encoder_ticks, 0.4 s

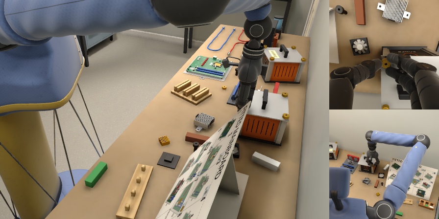R joints 111 38 -112 106 -77 13 90, 756 -209 138, 0 0 -100, 41 91 0, 7, tips 0 -15 176, 15 14 177, -15 14 177. Torso joints 648. Base. Camera 463 -979 662, 4 82 -57, 100 -4 1
3307,2478,770,3250,1175,2192,3075,7,0,-15,176,15,14,177,-15,14,177,648,0,0,2048

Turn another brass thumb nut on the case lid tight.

3277,2486,815,3248,1142,2177,3591,0,0,-7,173,15,8,175,-15,9,176,649,0,0,2048
